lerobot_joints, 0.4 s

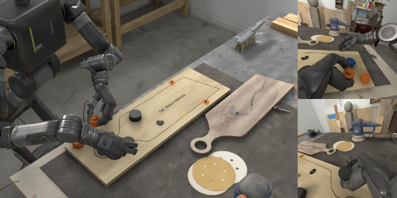R joints 41 41 -22 86 -114 58 -141, 602 -245 90, 12 70 -71, 98 -18 0, 45, tips 15 14 124, 23 74 125, 6 74 125, -10 40 62, -21 40 56. L joints 45 2 -55 101 26 -66 76, 439 -197 92, -11 -71 -70, -99 15 0, 34, tips 15 -20 124, 24 -69 125, 7 -69 126, -10 -40 61, -21 -40 54. Torso joints 322. Base. Camera 1036 -950 977, -34 69 -64, 89 45 0
{"right_j1.pos": 40.7, "right_j2.pos": 40.6, "right_j3.pos": -22.0, "right_j4.pos": 86.5, "right_j5.pos": -113.6, "right_j6.pos": 58.3, "right_j7.pos": -140.8, "right_grip.pos": 46, "right_thumb_x.pos": 15.3, "right_thumb_y.pos": 14.4, "right_thumb_z.pos": 124.5, "right_index_x.pos": 23.3, "right_index_y.pos": 73.7, "right_index_z.pos": 125.5, "right_middle_x.pos": 5.8, "right_middle_y.pos": 74.2, "right_middle_z.pos": 125.2, "right_ring_x.pos": -9.7, "right_ring_y.pos": 39.9, "right_ring_z.pos": 61.9, "right_little_x.pos": -20.8, "right_little_y.pos": 40.0, "right_little_z.pos": 55.8, "left_j1.pos": 45.1, "left_j2.pos": 1.7, "left_j3.pos": -54.8, "left_j4.pos": 100.7, "left_j5.pos": 26.3, "left_j6.pos": -66.5, "left_j7.pos": 76.0, "left_grip.pos": 35, "left_thumb_x.pos": 15.2, "left_thumb_y.pos": -19.9, "left_thumb_z.pos": 124.3, "left_index_x.pos": 23.7, "left_index_y.pos": -69.1, "left_index_z.pos": 125.3, "left_middle_x.pos": 6.5, "left_middle_y.pos": -68.5, "left_middle_z.pos": 125.6, "left_ring_x.pos": -9.6, "left_ring_y.pos": -40.0, "left_ring_z.pos": 60.7, "left_little_x.pos": -20.6, "left_little_y.pos": -39.8, "left_little_z.pos": 54.4, "t1.pos": 321.7, "forward.pos": 0.0, "left.pos": 0.0, "turn_left.pos": 0.0}

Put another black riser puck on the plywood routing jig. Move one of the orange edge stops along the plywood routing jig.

{"right_j1.pos": 45.2, "right_j2.pos": 31.2, "right_j3.pos": -27.6, "right_j4.pos": 87.0, "right_j5.pos": -123.0, "right_j6.pos": 59.5, "right_j7.pos": -133.5, "right_grip.pos": 31, "right_thumb_x.pos": 15.8, "right_thumb_y.pos": 24.5, "right_thumb_z.pos": 123.5, "right_index_x.pos": 22.7, "right_index_y.pos": 67.9, "right_index_z.pos": 124.5, "right_middle_x.pos": 5.7, "right_middle_y.pos": 68.7, "right_middle_z.pos": 124.0, "right_ring_x.pos": -9.7, "right_ring_y.pos": 40.8, "right_ring_z.pos": 57.6, "right_little_x.pos": -21.0, "right_little_y.pos": 40.4, "right_little_z.pos": 53.5, "left_j1.pos": 42.7, "left_j2.pos": 13.2, "left_j3.pos": -48.5, "left_j4.pos": 109.2, "left_j5.pos": 29.5, "left_j6.pos": -68.5, "left_j7.pos": 76.2, "left_grip.pos": 19, "left_thumb_x.pos": 15.3, "left_thumb_y.pos": -27.4, "left_thumb_z.pos": 123.1, "left_index_x.pos": 23.2, "left_index_y.pos": -65.3, "left_index_z.pos": 124.7, "left_middle_x.pos": 6.5, "left_middle_y.pos": -64.3, "left_middle_z.pos": 124.3, "left_ring_x.pos": -9.5, "left_ring_y.pos": -40.9, "left_ring_z.pos": 57.7, "left_little_x.pos": -20.6, "left_little_y.pos": -40.0, "left_little_z.pos": 53.3, "t1.pos": 321.2, "forward.pos": 0.0, "left.pos": 0.0, "turn_left.pos": 0.0}
